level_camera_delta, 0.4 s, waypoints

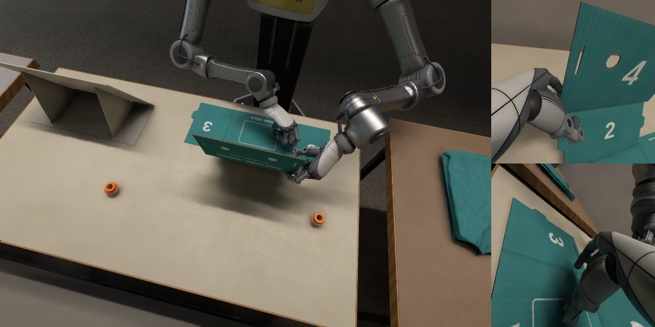R 164 782 492, 6 94 -34, 70 -29 -65, 29, tips 15 19 122, 17 82 123, 7 47 81, -11 44 72. L 154 661 345, -68 65 35, 28 -22 94, 11, tips 18 -39 122, 16 -87 125, 7 -46 79, -11 -43 71. Base. Camera 797, 3 89 46, 100 -3 0

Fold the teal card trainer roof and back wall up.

R500514498498500498503t499497504i499500500m500500500r500500500 L508480545492499514492t501492498i501508499m500500500r500500499 B500500500
